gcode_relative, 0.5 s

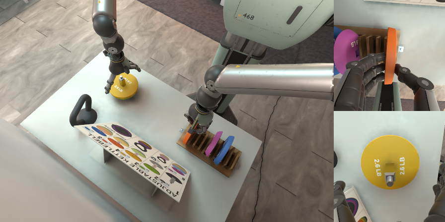R 337 -468 109, 1 0 -100, -96 26 -1, 126, tips 0 -94 133, 23 95 133, 0 99 131, -23 93 135. L 414 -71 149, 0 1 -100, -17 -99 -1, 12, tips 0 15 144, 23 -14 146, 0 -14 146, -23 -14 146. Base. Camera 761 -92 899, -42 -13 -90, -41 91 6

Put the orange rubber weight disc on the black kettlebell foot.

T1 G91 G1 X25.7 Y76.9 Z57.4 A22.3 B-5.0 C-0.2 S126.1
T1 M100 (index) 0.0 -1.1 0.5
T1 M100 (middle) 0.0 -5.4 3.0
T2 G91 G1 X0.3 Y0.2 Z12.2 A0.0 B0.0 C0.0 S0.0
